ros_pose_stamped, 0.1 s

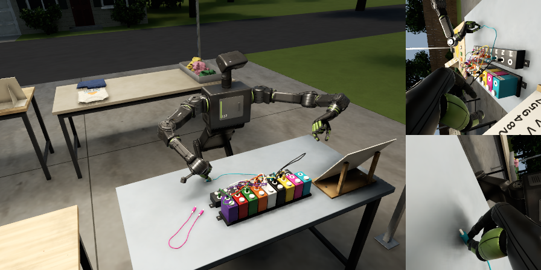R 427 -279 20, -2 51 -86, -100 -1 1, 0, tips 12 41 123, 16 54 125, 6 44 68, -10 42 60, -21 40 54. L 608 259 240, 65 -29 -70, 41 91 0, 13, tips 15 -27 124, 16 -66 126, 7 -44 74, -10 -40 66, -21 -39 59. Base. Camera 1524 -659 935, -83 27 -49, 33 94 -4
right_pose: {position: {x: 0.4269, y: -0.2788, z: 0.0198}, orientation: {x: -0.684, y: 0.680, z: 0.191, w: 0.180}}
right_gripper: {position: 0.0000}
right_thumb: {thumb_x: 0.0124, thumb_y: 0.0408, thumb_z: 0.1228}
right_index: {index_x: 0.0163, index_y: 0.0541, index_z: 0.1251}
right_middle: {middle_x: 0.0063, middle_y: 0.0440, middle_z: 0.0681}
right_ring: {ring_x: -0.0100, ring_y: 0.0417, ring_z: 0.0601}
right_little: {little_x: -0.0213, little_y: 0.0401, little_z: 0.0545}
left_pose: {position: {x: 0.6080, y: 0.2588, z: 0.2404}, orientation: {x: 0.191, y: 0.902, z: -0.081, w: 0.380}}
left_gripper: {position: 0.0130}
left_thumb: {thumb_x: 0.0150, thumb_y: -0.0271, thumb_z: 0.1242}
left_index: {index_x: 0.0155, index_y: -0.0665, index_z: 0.1255}
left_middle: {middle_x: 0.0067, middle_y: -0.0437, middle_z: 0.0739}
left_ring: {ring_x: -0.0096, ring_y: -0.0401, ring_z: 0.0660}
left_little: {little_x: -0.0211, little_y: -0.0388, little_z: 0.0595}
base: {forward: 0.0000, left: 0.0000, turn_left: 0.000}

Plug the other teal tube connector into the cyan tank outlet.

right_pose: {position: {x: 0.4266, y: -0.2791, z: 0.0161}, orientation: {x: -0.684, y: 0.682, z: 0.190, w: 0.178}}
right_thumb: {thumb_x: 0.0124, thumb_y: 0.0378, thumb_z: 0.1228}
right_index: {index_x: 0.0163, index_y: 0.0561, index_z: 0.1251}
right_middle: {middle_x: 0.0063, middle_y: 0.0440, middle_z: 0.0666}
right_ring: {ring_x: -0.0101, ring_y: 0.0418, ring_z: 0.0602}
right_little: {little_x: -0.0208, little_y: 0.0403, little_z: 0.0541}
left_pose: {position: {x: 0.6081, y: 0.2585, z: 0.2404}, orientation: {x: 0.191, y: 0.902, z: -0.080, w: 0.379}}
left_gripper: {position: 0.0131}
left_thumb: {thumb_x: 0.0150, thumb_y: -0.0277, thumb_z: 0.1242}
left_index: {index_x: 0.0154, index_y: -0.0667, index_z: 0.1255}
left_middle: {middle_x: 0.0066, middle_y: -0.0439, middle_z: 0.0736}
left_ring: {ring_x: -0.0096, ring_y: -0.0402, ring_z: 0.0660}
left_little: {little_x: -0.0209, little_y: -0.0387, little_z: 0.0595}
base: {forward: 0.0001, left: -0.0001, turn_left: 0.000}
